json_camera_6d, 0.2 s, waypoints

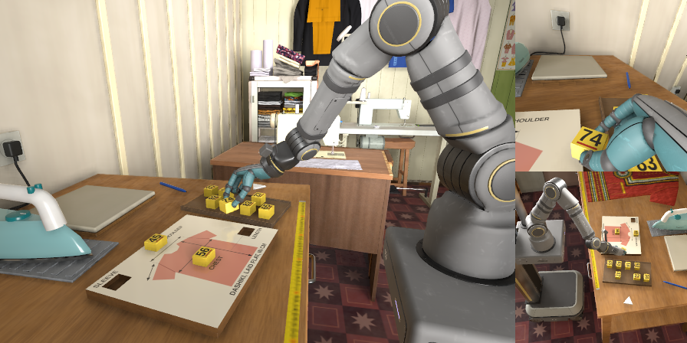R -64 68 723, -48 86 -13, -62 -23 75, 14, tips 13 21 105, 13 57 106, 6 37 56. Base. Camera 347, 0 -96 -29
{"arm": {"position": [-0.064, 0.068, 0.723], "rotation": [-0.614, -0.444, -0.653, -0.624, -0.234, 0.746], "gripper": 0.014, "thumb": [0.013, 0.021, 0.105], "index": [0.013, 0.057, 0.106], "middle": [0.006, 0.037, 0.056]}, "base": [0.000, 0.000, 0.000]}

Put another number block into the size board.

{"arm": {"position": [-0.048, 0.075, 0.702], "rotation": [-0.503, -0.402, -0.765, -0.773, -0.187, 0.607], "gripper": 0.000, "thumb": [0.014, 0.028, 0.104], "index": [0.014, 0.049, 0.105], "middle": [0.006, 0.037, 0.057]}, "base": [0.000, 0.000, 0.000]}
